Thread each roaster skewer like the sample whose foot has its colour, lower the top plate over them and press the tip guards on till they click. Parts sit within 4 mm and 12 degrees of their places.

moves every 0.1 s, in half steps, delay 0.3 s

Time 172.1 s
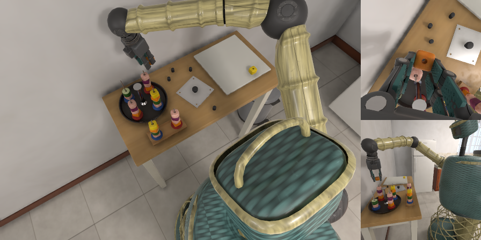C564 R449678407514598516577500436030e559607380

R431498453e434508473
R445500462e447506477
R461502471e463504484
R476504482e474506492
R489502492e489504497
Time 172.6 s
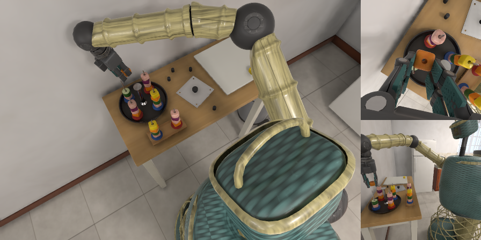C564 R426677392514598516577499436030e538608372

Re497502500
R500500500
hold
hold
hold
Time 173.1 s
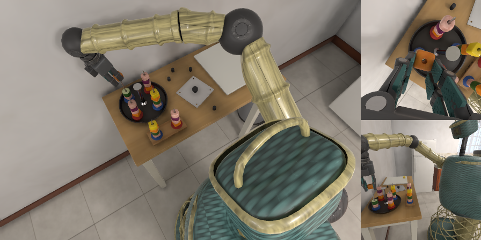C564 R420677388514598516576500436030e532609370

R501506501
R501514501
R501522501
R500526500
R500540500
R500558500e495524514
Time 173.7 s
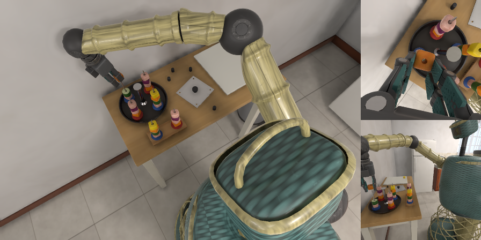C564 R420679388514598516577500436030e532610370

R500570500e495530517
R501568501e495526514
R501550501e493520510
R499532501501500499509e497514506
R501516501
